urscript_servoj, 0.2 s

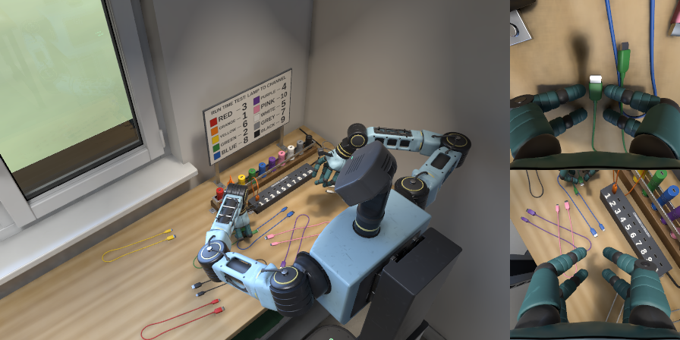R joints 84 89 -83 131 100 -62 70, 408 -234 177, 25 43 -86, 86 -51 0, 21, tips 19 -19 131, 19 19 131, -19 18 131, -19 -19 131. L joints 65 17 -80 71 67 -85 39, 520 63 -7, -1 1 -100, -97 25 1, 20, tips 19 18 109, 19 -18 109, -19 -18 109, -19 18 109. Torso joints 677. Base. Camera -286 624 1294, 56 -44 -70, -64 -77 -2
servoj([1.4645, 1.5542, -1.4509, 2.2834, 1.7507, -1.0813, 1.2195]) # right
rq_move(207) # right
set_thumb([0.019, -0.019, 0.131]) # right
set_index([0.019, 0.019, 0.131]) # right
set_middle([-0.019, 0.018, 0.131]) # right
set_ring([-0.019, -0.019, 0.131]) # right
servoj([1.1390, 0.2888, -1.4023, 1.2319, 1.1664, -1.4787, 0.6761]) # left
rq_move(209) # left
set_thumb([0.019, 0.018, 0.109]) # left
set_index([0.019, -0.018, 0.109]) # left
set_middle([-0.019, -0.018, 0.109]) # left
set_ring([-0.019, 0.018, 0.109]) # left
set_torso([0.677])
set_base([0.000, 0.000, 0.0000])

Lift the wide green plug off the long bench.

servoj([1.4645, 1.5526, -1.4508, 2.2806, 1.7519, -1.0819, 1.2182]) # right
rq_move(206) # right
set_middle([-0.019, 0.019, 0.131]) # right
servoj([1.1488, 0.2894, -1.4274, 1.2275, 1.1822, -1.4585, 0.6792]) # left
set_index([0.019, -0.019, 0.109]) # left
set_base([0.000, 0.000, 0.0002])
